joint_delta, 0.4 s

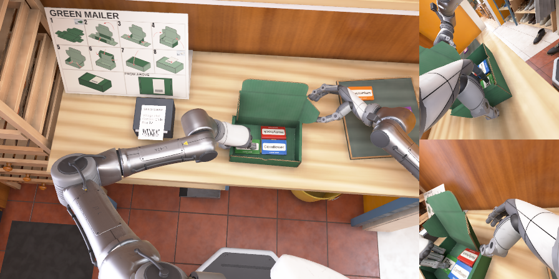R joints 29 49 -42 102 80 -28 41, 643 -136 126, -12 83 -55, 99 15 0, 56, tips 12 12 133, 24 84 136, 6 85 135, -11 85 131. L joints 43 49 -71 111 69 -38 -26, 532 87 23, 9 -8 -99, -5 100 -8, 49, tips 11 -6 134, 16 -95 136, 7 -47 80, -11 -43 71. Torso joints 819. Base. Camera 128 144 1246, 33 3 -94, 7 -100 -1

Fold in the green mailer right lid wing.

R486497507527485507532499t500502501i500500500m500500500r500500500 L500495496495488491509501t500501500i500500499m500500500r500500500 B500500500
